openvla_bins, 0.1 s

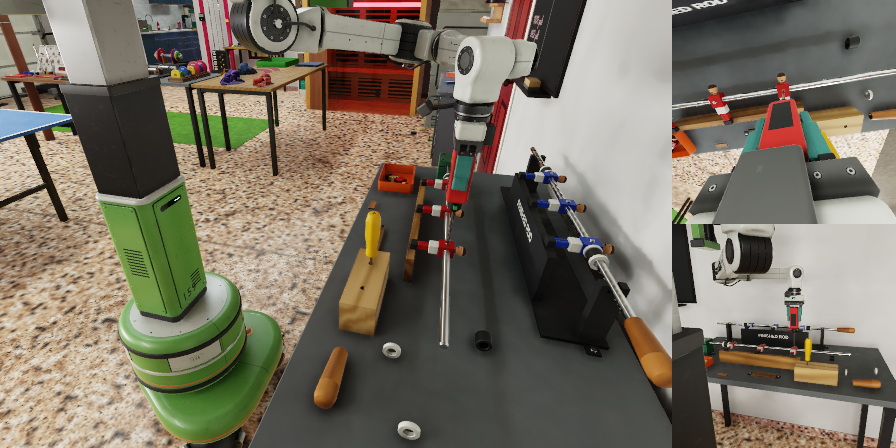R 253 -93 754, -1 86 51, -24 49 -84, 46. Base. Camera 1366, 0 -86 -50

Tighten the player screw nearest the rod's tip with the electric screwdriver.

128 128 128 128 128 128 98 128 128 128
